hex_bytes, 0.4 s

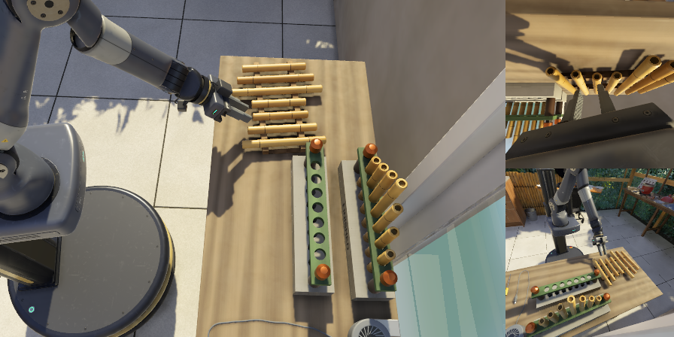R 2 839 582, 76 65 1, -19 21 96, 30. Base. Camera 903, 3 89 45, 100 -3 0

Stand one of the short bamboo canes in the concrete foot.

8848AA7D97777DDA68BA6800800800
